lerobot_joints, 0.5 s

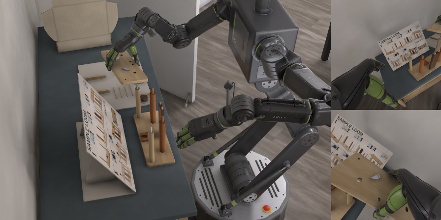R joints 43 17 -24 107 30 -93 28, 548 -99 224, 8 20 -98, 98 18 12, 96, tips 15 -12 123, 21 111 121, 4 108 125, -12 109 120, -28 102 104. L joints 70 106 -61 114 110 -55 7, 376 424 299, 4 -27 -96, -99 8 -6, 96, tips 15 12 123, 21 -106 124, 4 -106 125, -13 -107 122, -28 -104 102. Torso joints 448. Base. Camera 684 1453 1410, -14 -72 -68, -98 20 0
{"right_j1.pos": 43.4, "right_j2.pos": 16.6, "right_j3.pos": -23.6, "right_j4.pos": 107.4, "right_j5.pos": 29.5, "right_j6.pos": -93.4, "right_j7.pos": 27.6, "right_grip.pos": 100, "right_thumb_x.pos": 15.4, "right_thumb_y.pos": -12.1, "right_thumb_z.pos": 122.6, "right_index_x.pos": 21.4, "right_index_y.pos": 111.0, "right_index_z.pos": 121.2, "right_middle_x.pos": 4.2, "right_middle_y.pos": 108.3, "right_middle_z.pos": 124.8, "right_ring_x.pos": -12.4, "right_ring_y.pos": 109.3, "right_ring_z.pos": 120.2, "right_little_x.pos": -27.8, "right_little_y.pos": 101.6, "right_little_z.pos": 103.8, "left_j1.pos": 69.8, "left_j2.pos": 106.5, "left_j3.pos": -60.8, "left_j4.pos": 114.2, "left_j5.pos": 110.4, "left_j6.pos": -54.6, "left_j7.pos": 6.6, "left_grip.pos": 100, "left_thumb_x.pos": 15.1, "left_thumb_y.pos": 12.0, "left_thumb_z.pos": 123.1, "left_index_x.pos": 21.1, "left_index_y.pos": -105.7, "left_index_z.pos": 124.2, "left_middle_x.pos": 4.0, "left_middle_y.pos": -106.2, "left_middle_z.pos": 125.3, "left_ring_x.pos": -12.5, "left_ring_y.pos": -106.9, "left_ring_z.pos": 121.5, "left_little_x.pos": -28.1, "left_little_y.pos": -104.4, "left_little_z.pos": 102.2, "t1.pos": 448.1, "forward.pos": 0.0, "left.pos": 0.0, "turn_left.pos": 0.0}

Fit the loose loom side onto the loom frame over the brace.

{"right_j1.pos": 58.7, "right_j2.pos": 8.6, "right_j3.pos": -48.0, "right_j4.pos": 103.5, "right_j5.pos": 26.4, "right_j6.pos": -101.4, "right_j7.pos": 51.1, "right_grip.pos": 95, "right_thumb_x.pos": 11.0, "right_thumb_y.pos": 6.6, "right_thumb_z.pos": 124.8, "right_index_x.pos": 20.4, "right_index_y.pos": 95.0, "right_index_z.pos": 126.2, "right_middle_x.pos": 5.0, "right_middle_y.pos": 95.2, "right_middle_z.pos": 126.1, "right_ring_x.pos": -11.6, "right_ring_y.pos": 100.7, "right_ring_z.pos": 122.3, "right_little_x.pos": -28.0, "right_little_y.pos": 101.5, "right_little_z.pos": 104.2, "left_j1.pos": 69.9, "left_j2.pos": 106.5, "left_j3.pos": -60.7, "left_j4.pos": 114.4, "left_j5.pos": 110.4, "left_j6.pos": -54.6, "left_j7.pos": 6.7, "left_grip.pos": 100, "left_thumb_x.pos": 15.1, "left_thumb_y.pos": 12.0, "left_thumb_z.pos": 123.1, "left_index_x.pos": 21.1, "left_index_y.pos": -105.6, "left_index_z.pos": 124.2, "left_middle_x.pos": 4.0, "left_middle_y.pos": -106.2, "left_middle_z.pos": 125.3, "left_ring_x.pos": -12.5, "left_ring_y.pos": -106.9, "left_ring_z.pos": 121.5, "left_little_x.pos": -28.1, "left_little_y.pos": -104.4, "left_little_z.pos": 102.2, "t1.pos": 447.8, "forward.pos": 0.0, "left.pos": -0.1, "turn_left.pos": 0.0}
